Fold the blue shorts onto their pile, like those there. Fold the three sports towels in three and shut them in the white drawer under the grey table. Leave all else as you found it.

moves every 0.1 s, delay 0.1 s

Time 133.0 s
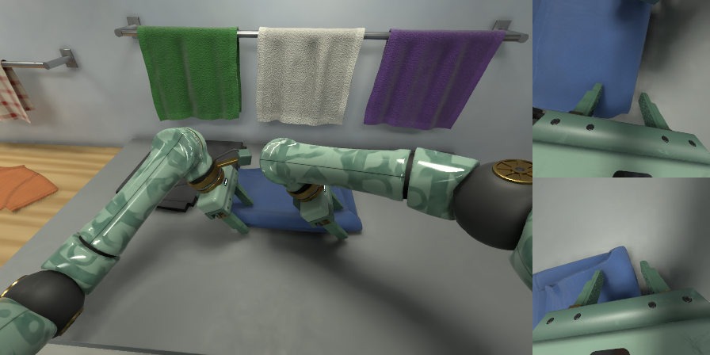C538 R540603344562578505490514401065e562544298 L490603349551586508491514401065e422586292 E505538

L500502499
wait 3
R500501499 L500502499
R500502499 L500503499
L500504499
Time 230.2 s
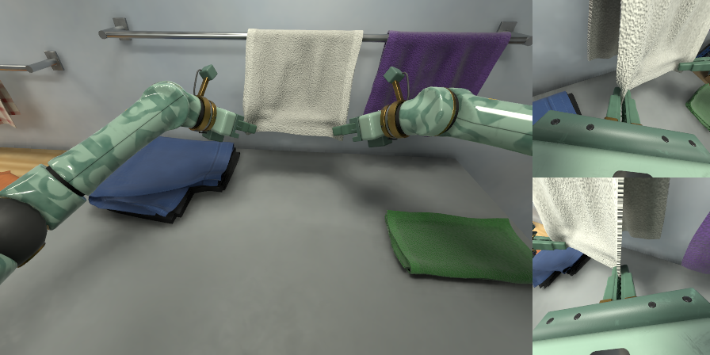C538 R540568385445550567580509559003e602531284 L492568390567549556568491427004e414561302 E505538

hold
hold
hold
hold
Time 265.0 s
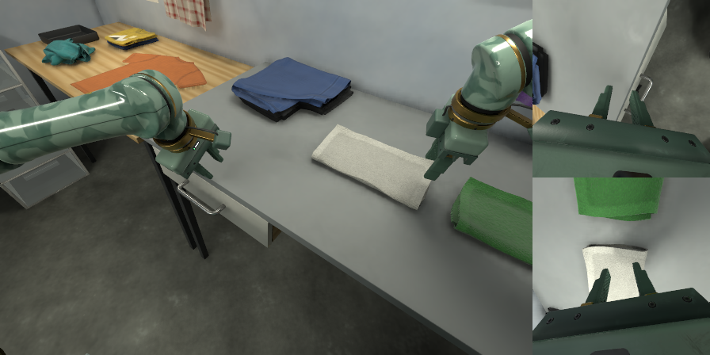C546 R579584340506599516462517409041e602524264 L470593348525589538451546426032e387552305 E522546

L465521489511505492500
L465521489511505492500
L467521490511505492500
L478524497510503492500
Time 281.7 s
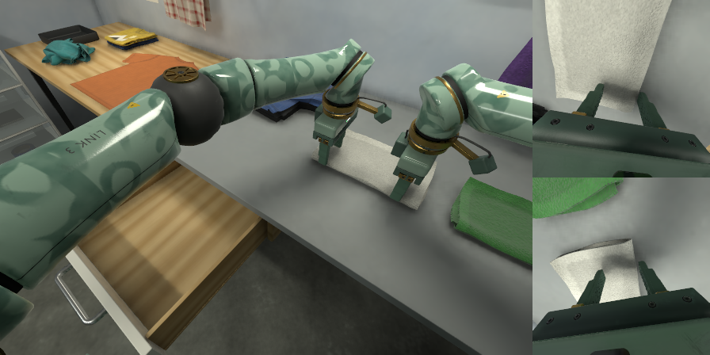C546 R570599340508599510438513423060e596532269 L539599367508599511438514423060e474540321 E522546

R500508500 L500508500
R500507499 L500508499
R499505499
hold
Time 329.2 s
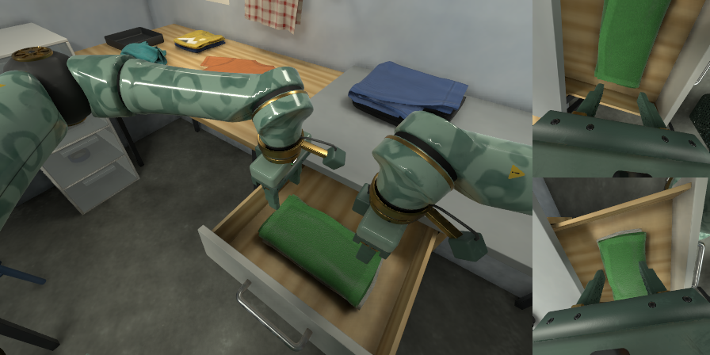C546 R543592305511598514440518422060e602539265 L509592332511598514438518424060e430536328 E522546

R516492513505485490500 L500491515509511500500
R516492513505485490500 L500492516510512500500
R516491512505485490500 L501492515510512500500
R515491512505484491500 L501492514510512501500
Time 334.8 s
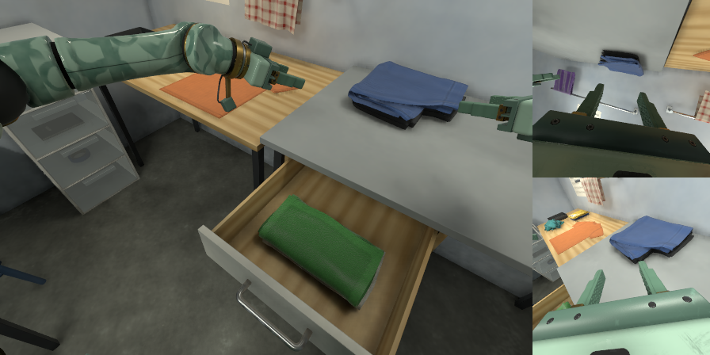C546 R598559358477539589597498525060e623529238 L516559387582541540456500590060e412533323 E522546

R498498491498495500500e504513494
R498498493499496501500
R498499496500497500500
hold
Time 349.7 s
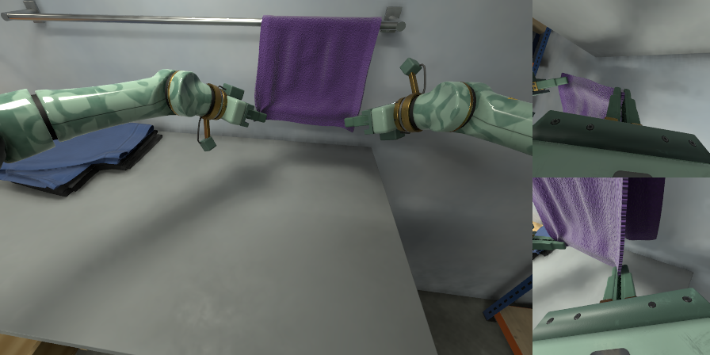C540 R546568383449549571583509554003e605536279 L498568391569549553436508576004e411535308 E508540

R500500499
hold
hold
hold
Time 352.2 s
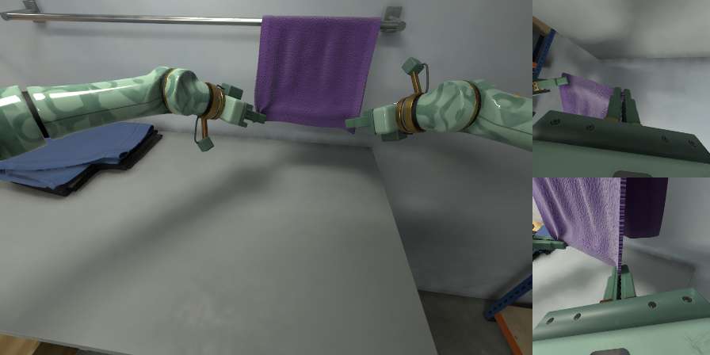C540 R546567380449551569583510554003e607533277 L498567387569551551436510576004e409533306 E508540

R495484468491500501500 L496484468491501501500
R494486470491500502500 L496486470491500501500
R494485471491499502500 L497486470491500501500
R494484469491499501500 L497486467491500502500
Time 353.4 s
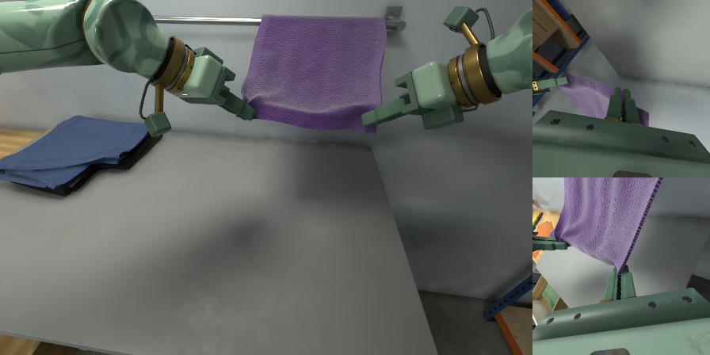C540 R540547344446566552582529549003e617515261 L493547351567566535435529571004e394514294 E508540

R495482472496500500500e503488488 L495482471496500501500
R494482471495500500500e503489488 L495482471496500501500
R495483471495500501500e504491487 L495482471496500500500
R495483472496499501500 L496483472495501500500
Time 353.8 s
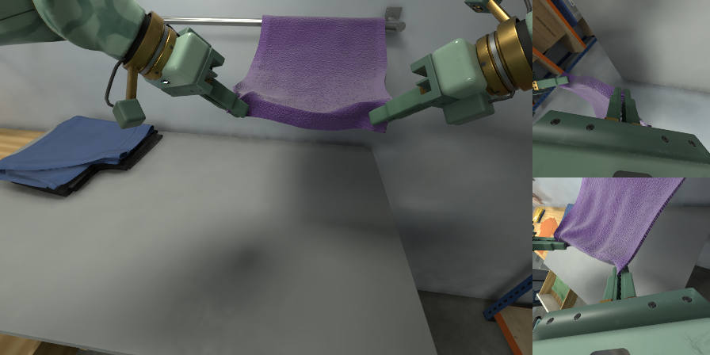C540 R538541334446568549583532547003e619510256 L491541341566568531435531569004e390510289 E508540

R495482472496499501500 L496482472495501500500
R495480474496500501500 L496481474496500501500e495489488
R495479475496500501500 L496479475497500501500
R496478476497500500500 L497478476497500500500
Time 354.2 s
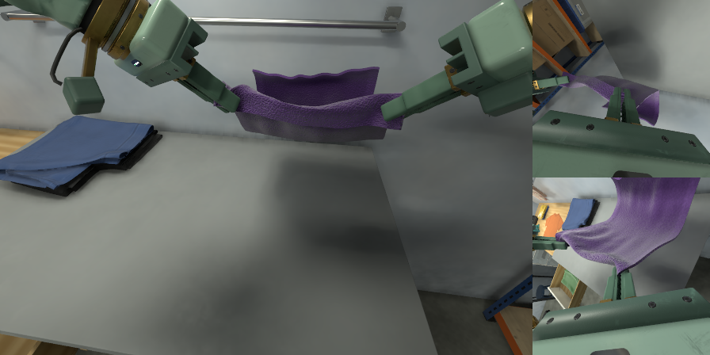C540 R536532321445571544582536545003e620507251 L489532328566571526435536567004e387506284 E508540

R496478476497500500500 L497478476497500500500
R495477476497500501500 L496478476497500500500
R496478476497500501500 L496477476497500500500
R496478476497500501500 L497478476497500500500
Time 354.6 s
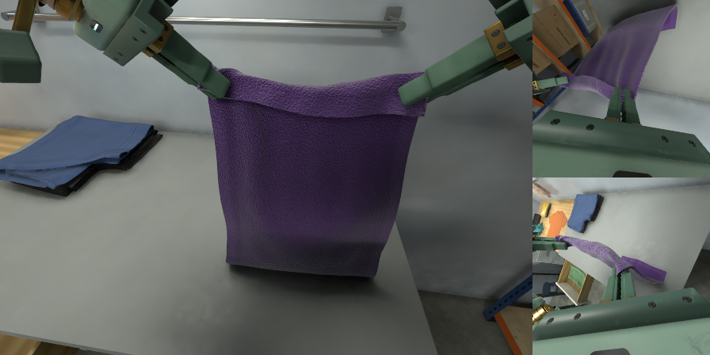C540 R534523312445572541582538543003e620503247 L487523319565572524435538565004e386503280 E508540

R496478476497499500500 L497478476497500501500e499495495
R496478476497499500500 L496478476497500501500e500498498
R495478477497500501500e498496498 L496478477497500500500e501499500
R496478479e499498501 L497478479e501498499
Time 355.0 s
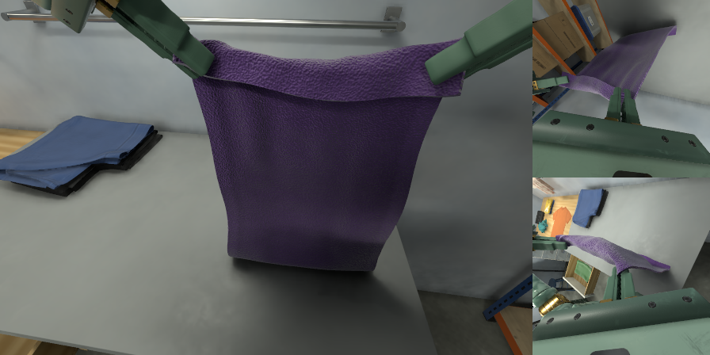C540 R532514302444574538581540542003e620499243 L485514309564574521434540564004e385501277 E508540

R497479480e498498502 L498478481e502496499
R497479481e497495500 L498479481e503496500
R497479482e496495500 L498479482e503495499
R497478482e496495502 L497479482e504494499
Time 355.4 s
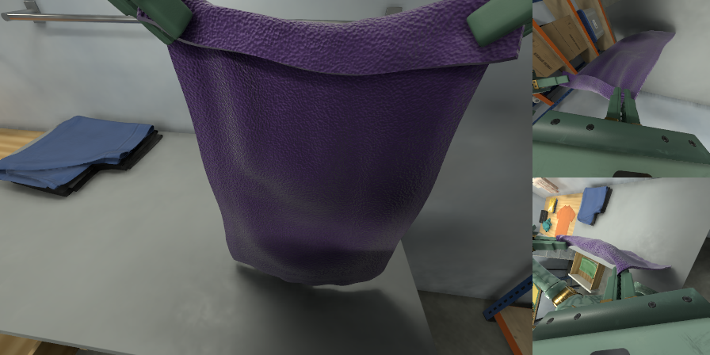C540 R531506293444574537581541541003e619498243 L484506300565574520434541563004e386500277 E508540

R497479482e495496504 L497479482e505495501
R497479482e495495503 L498479482e506495502
R497481483e494493501 L498480483499500500500e507495503
R498487489 L499487489
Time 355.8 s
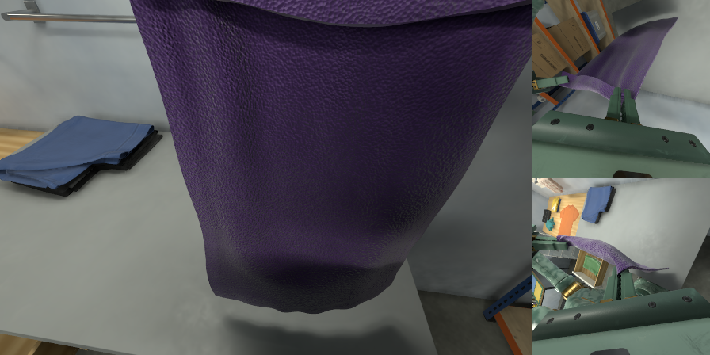C540 R530498287444574537581541541003e617496244 L483498294565574520434541563004e387498277 E508540

hold
hold
L500500500
hold
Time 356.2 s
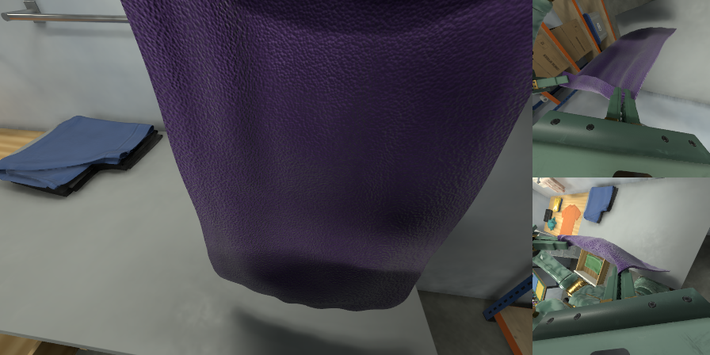C540 R529493283444574537581541541003e616495244 L483494290565574519434541563004e389496277 E508540

hold
hold
L500499499
hold
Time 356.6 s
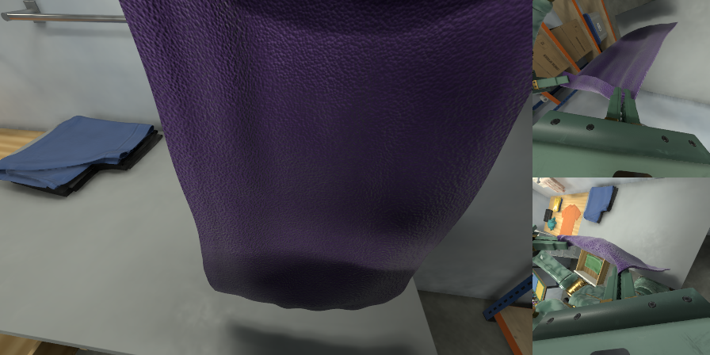C540 R529493283444574537581541541003e616495244 L482494290565574519434541563004e389496277 E508540

hold
hold
hold
hold
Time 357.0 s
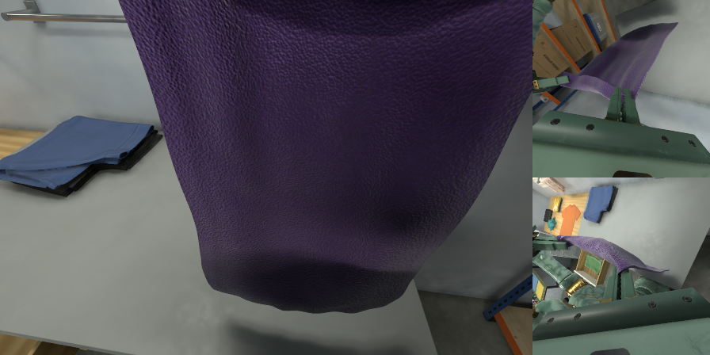C540 R529494283444574537581541541003e616495244 L482494290565574519434541563004e389496277 E508540

hold
hold
hold
hold
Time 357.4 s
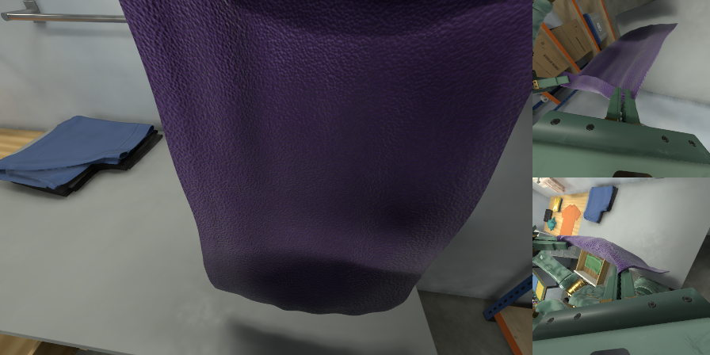C540 R529494283444574537581541541003e616495244 L482494290565574519434541563004e389496277 E508540

hold
hold
hold
hold
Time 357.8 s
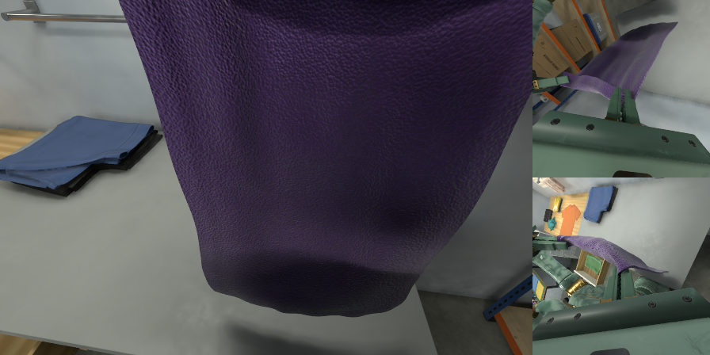C540 R529494283444574537581541541003e616495244 L482494290565574519434541563004e389496277 E508540

hold
R499508493499500500500 L498508493499500500500
R498516486498500500500 L498517486498500500500
R498520482497500500500 L497521482498500500500
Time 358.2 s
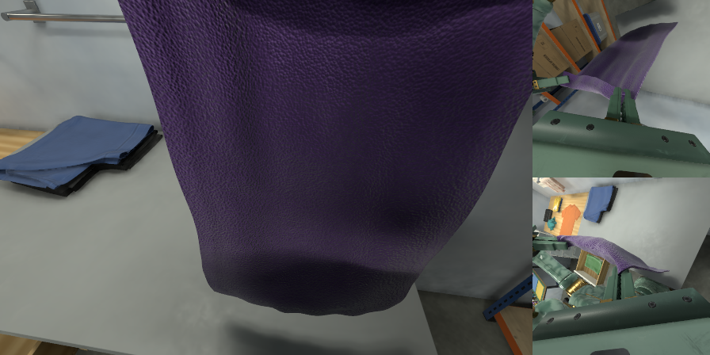C540 R529495283444574537581541541003e617495244 L482495289565574519434541563004e388497277 E508540

R498521483 L498521483498500500500
R498522489498500501500 L499521489498500501500
R499523495498500501500 L499522495498500501500
R500523498 L500523498498500500500
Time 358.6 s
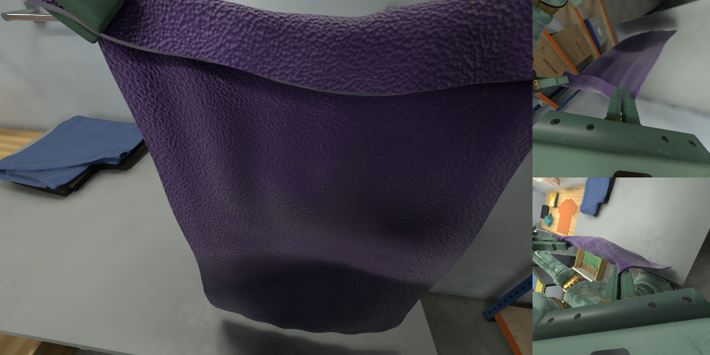C540 R528504277444575535581543540003e620499242 L481504283564575517434543562004e384501276 E508540

R500522500498500500500 L500523500498500500500
R501517506497500500500 L500518507497500500500
R503513514496500500500 L502513515496500501500
R504510520495500501500 L503510520495500501500
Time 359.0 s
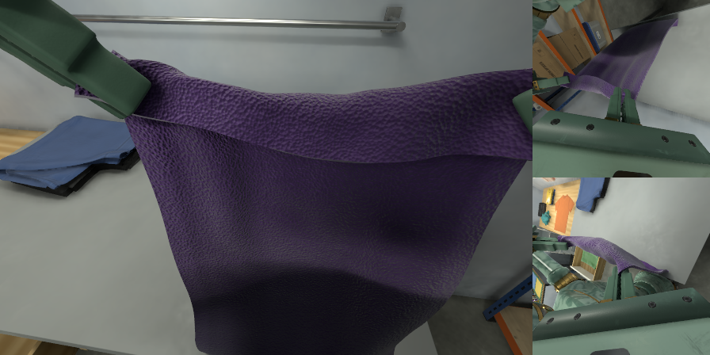C539 R528513277443576533581544538003e622504243 L481513284564575515434544561004e382506278 E508540

R503510521495500501500 L503510520495500501500
R503509519496500501500e499504506 L502509519496500500500
R502510519496500500500 L502510519496500500500
R503512519495500501500 L503512519495500501500e502504506
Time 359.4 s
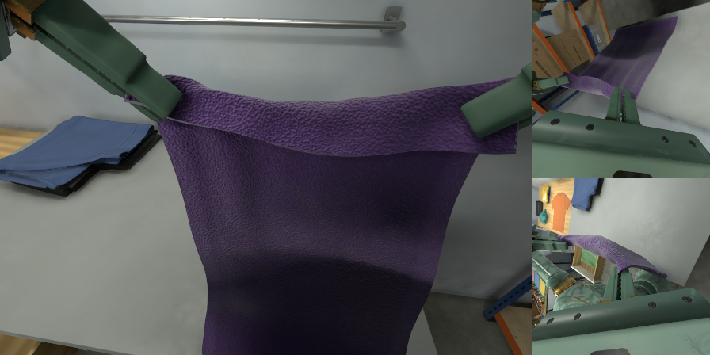C540 R530516284442577528580547536003e622506246 L483517291563577510434547558004e383508281 E508540

R503514519495500501500 L503514519495500501500
R504515519495500501500 L503515519495499501500
R503516519496501500500 L502516519496499501500
R503516519496501501500 L502516519496500500500
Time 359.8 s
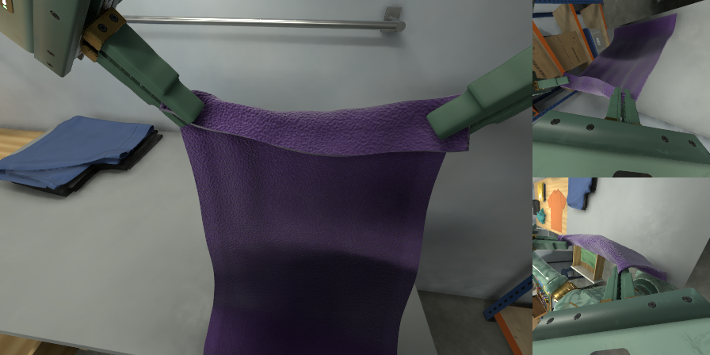C540 R531523294441578521580551532003e622509250 L484523300562578503433551554004e385510284 E508540

R503516519496500501500 L502516519495500500500
R503516520496500501500 L503516520496500501500
R503517521496500500500 L503517521497500501500
R503518520497501500500 L503517521497499500500
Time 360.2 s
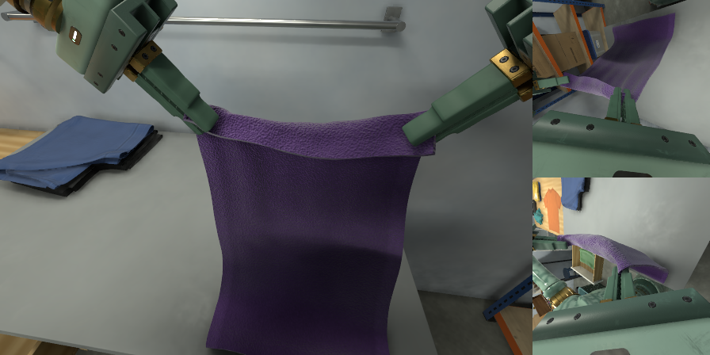C540 R532529301441579517579554529003e621512254 L485529308562579499433554551004e387514288 E508540

R503517520497501500500 L502518521497499500500
R503517521497500501500 L503517520497500500500
R503518521497500501500 L503517520497500501500
R504518521497500500500 L503518521497500501500
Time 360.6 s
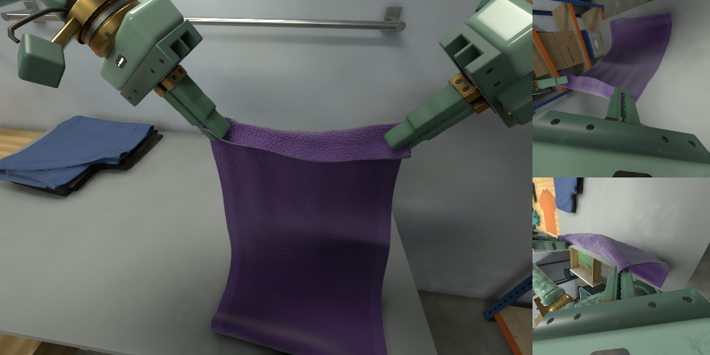C540 R534537311440579513579556526003e619516259 L486537318561579495432556548004e390517292 E508540

R504517520497500500500 L503518521497499500500
R503517520497500500500 L502517521497499500500
R503517521497501501500 L502518521497500501500
R503517521497501501500 L503517520498500501500
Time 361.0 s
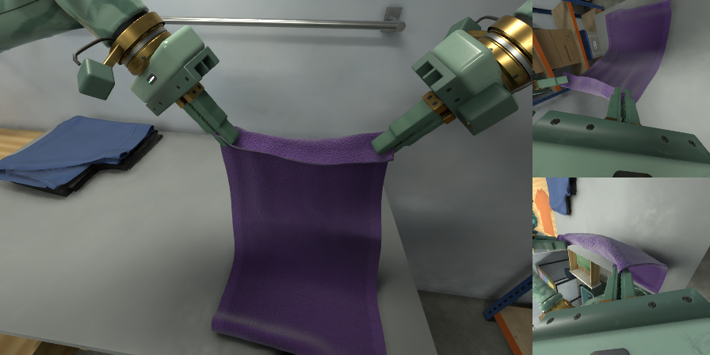C540 R535544319440579509579557524003e617519264 L488544326561579492432557546004e394520296 E508540

R503517521e492505511 L503517520498500500500
R503518522499500500500e491504511 L503518522
R504518523 L503518524499499500500
R504519524 L503519525
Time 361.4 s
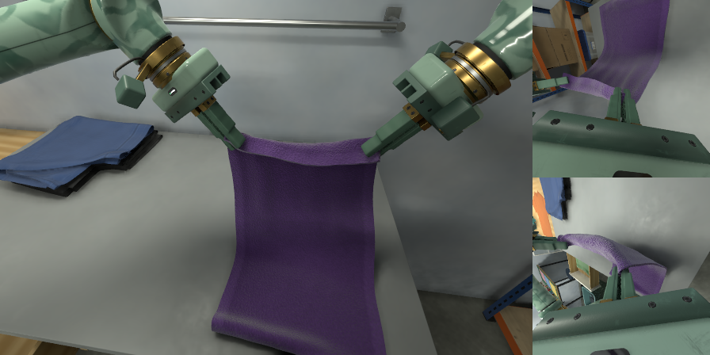C540 R536552329439579506578559521003e613522269 L489552336560579488432559544004e399524300 E508540

R504518525 L504518525
R504519525 L503519524
R504518525 L503518525
R504519525 L503518525
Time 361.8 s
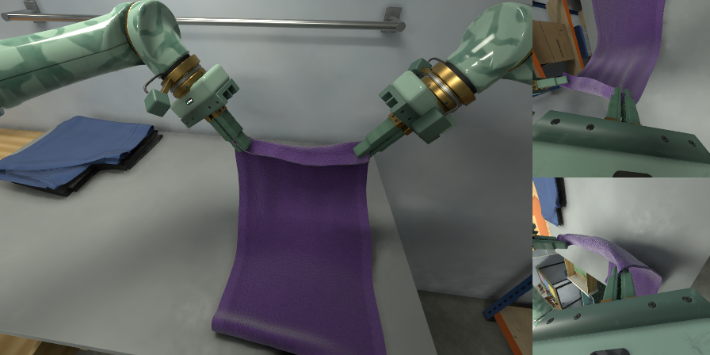C540 R538560340439579506578559521003e609525275 L491560346560579488431559543004e405527304 E508540

R504518525 L504518525
R503518524 L504519524
R503518524 L503518524
R504518525 L503518525
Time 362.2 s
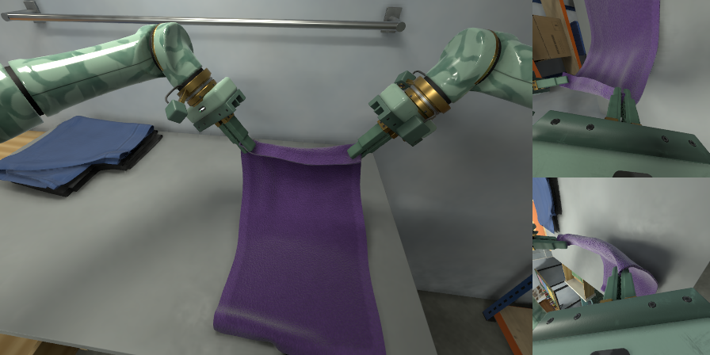C540 R539568350439579506578559521003e602529280 L492568357560579488432559543004e413531308 E508540

R504517523 L503517524
R502511515 L502511515
hold
hold
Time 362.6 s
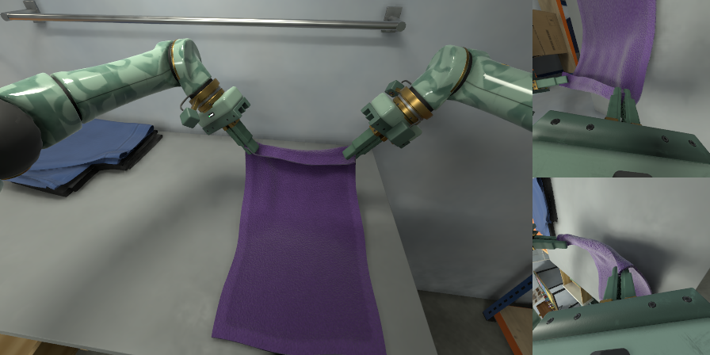C540 R541575359439579506578559521003e594533285 L494575366560579488431559543004e422534310 E508540

hold
hold
hold
hold
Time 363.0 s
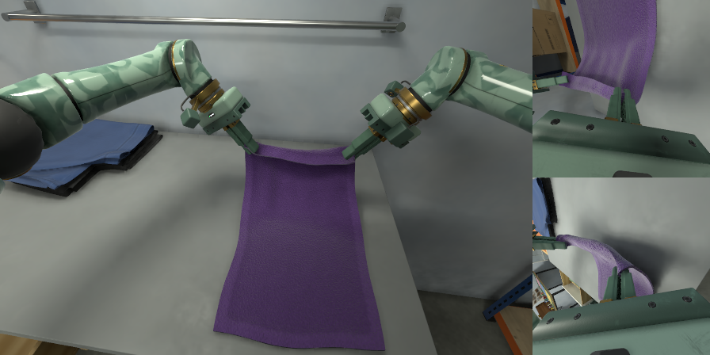C540 R541575359439579506578559521003e594533286 L494575366560579488431559543004e422534311 E508540

L500499499
hold
R500500497499500500500 L500500496499500500500
R501502489497500500500 L501502489497500501500
R501504482495500501500 L501504483495500501500
R501504480494500501500 L501505480494500501500
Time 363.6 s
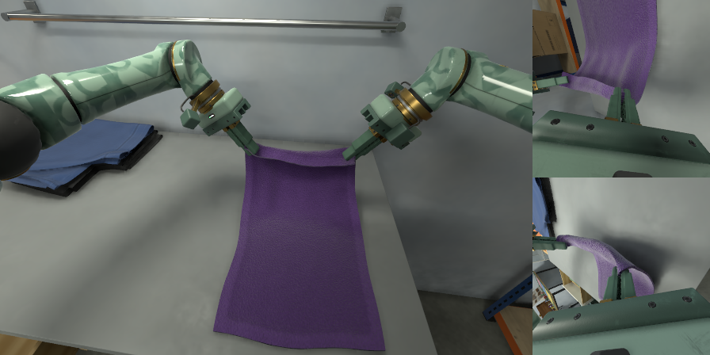C540 R541576358439579505578559520003e595533285 L494576364560579487431559542004e421534311 E508540

R500506480493500501500 L500506480494500501500
R500509480494500501500 L500509480494500501500
R500512480494500501500 L500512481494500500500
R500513481494500501500 L500513481494500500500
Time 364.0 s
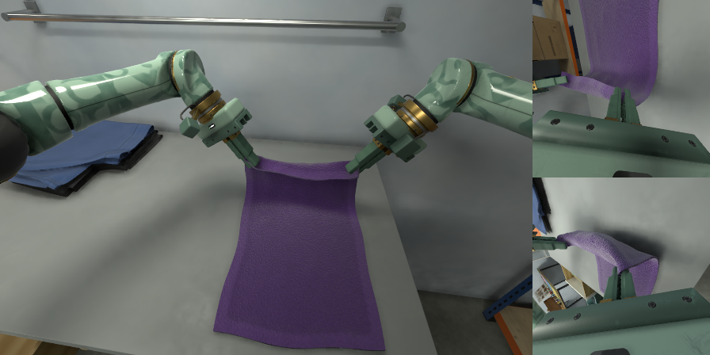C540 R541578351438579499578561516003e600535282 L494578358559579481430561538004e417536310 E508540

R499514481494500501500 L499513481494500501500
R499513481494500501500 L499513481494500501500e493503498
R500513481494500501500 L500513481495500501500
R500513481495500501500 L499513482496500500500
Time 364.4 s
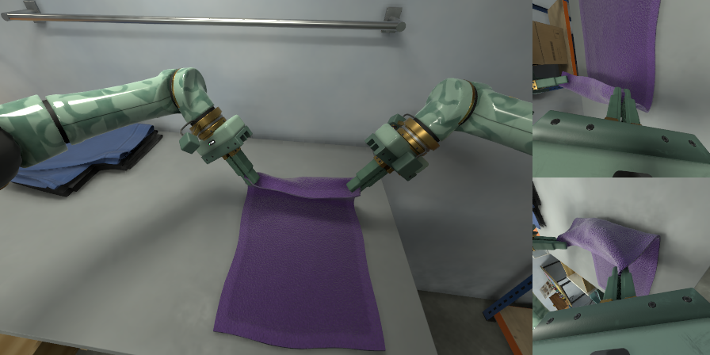C540 R541584342437577492577563510003e604538280 L494585349558577474430563532004e414538309 E508540

R498512482496500501500 L498512482496500500500
R498511482497500500500 L498511482496500501500
R498512482496500500500 L498511481496500501500
R498512482496500501500 L498512481496500500500
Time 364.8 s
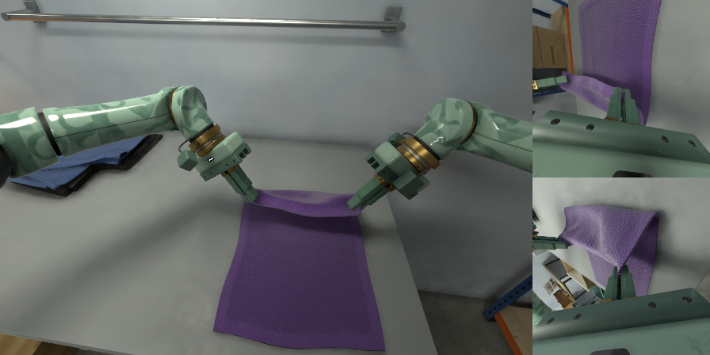C540 R540590335436576487576565506003e608540277 L493590342557576470429565528004e410541307 E508540

R498512482496500501500 L497512482496500500500
R498511481497500500500 L498512482496500501500
R498509484497500500500 L499510484497500501500
R499505491 L499505491
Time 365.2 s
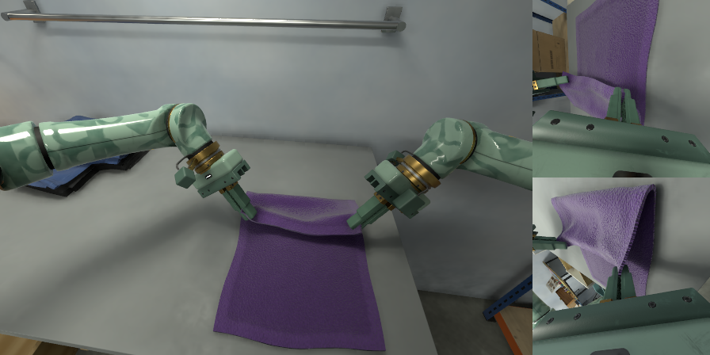C540 R540594328436575484576565503003e611543274 L493594335557575466429565525004e407544306 E508540

hold
hold
hold
L500499499
R500499499500500500532 L500499499500500500531
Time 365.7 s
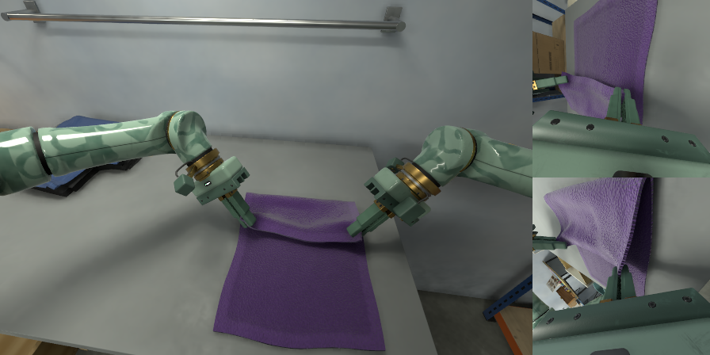C540 R539596325436575482576565502003e612544273 L492596332556575465428565524004e406545305 E508540

hold
L499499500
hold
hold
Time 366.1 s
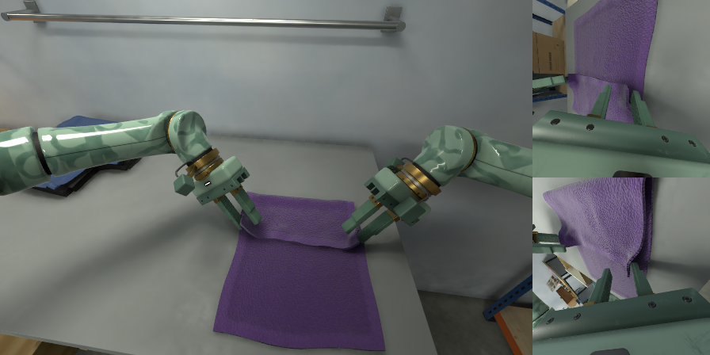C540 R539596325436575482576565502035e612544273 L492596332556575464428565524035e406545305 E508540

R501500500
R502500499 L499500499
R505498498 L495499499
R509496497 L490497500
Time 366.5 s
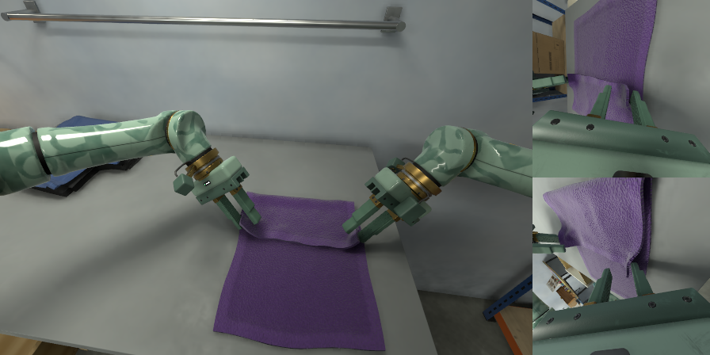C540 R540596325436575482576565502035e612544273 L492596332556575464428565524035e406545305 E508540

R512495497 L487495500
R512496496e507494493 L487495500
R513496496 L487495500
R512495496 L487496500
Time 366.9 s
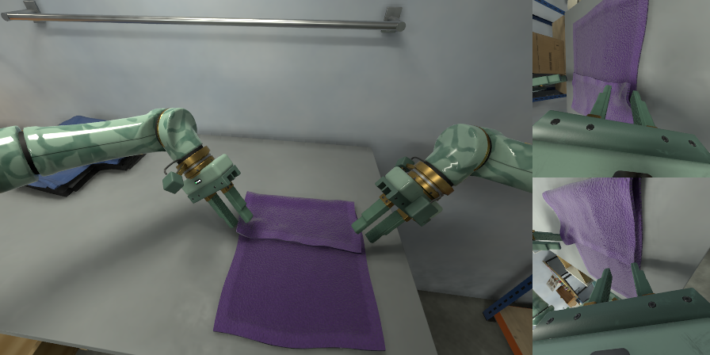C540 R544595324436575482576565502035e614543271 L487595332556575465428565524035e402544304 E508540

R512495496 L487496500
R512495496 L487495500
R511491493502500500500 L487490496502500499500
R509485489505500500500 L488485491505500499500
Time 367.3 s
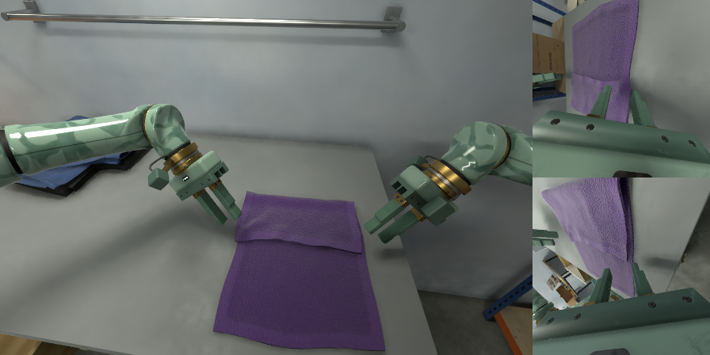C540 R549593323436575482576565502035e617541268 L482593333556575465428565524035e399543302 E508540

R508480486507500499500 L488481488507500499500
R508480485507500499500 L488479488507500499500
R508480485507500499500 L489480488507500499500
R507481486507500499500 L489481489507500499500
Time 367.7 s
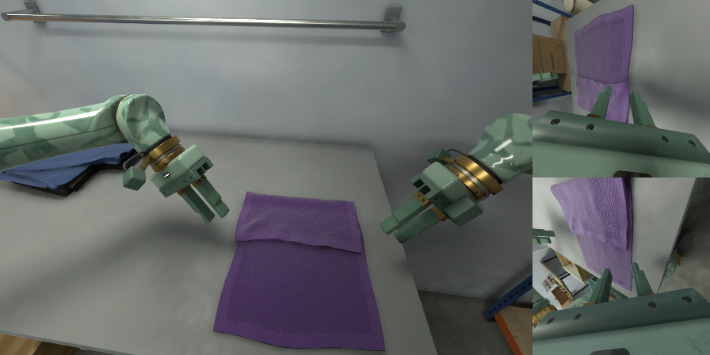C540 R553587318436576488576564506035e623538260 L477588329557576470429565529035e390539297 E508540

R505486490505500499500 L492486492
R502494495 L497494496
L500500499500501500500
hold
